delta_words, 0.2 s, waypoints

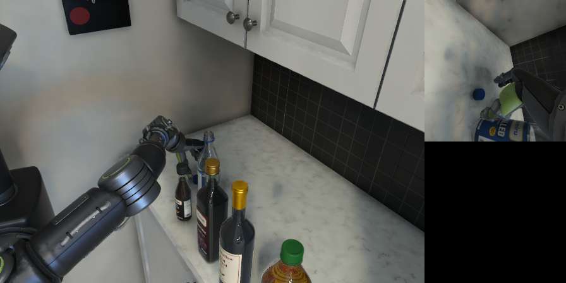R -52 674 881, 34 93 -15, 41 0 91, 71, tips 16 6 114, 26 92 112, 7 94 115, -12 46 64, -26 44 58. Camera 737, 0 55 84, 100 0 0

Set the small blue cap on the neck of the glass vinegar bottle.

R down 15 away 3 close 14t500508500i500491502m500492500r500500500l501500500
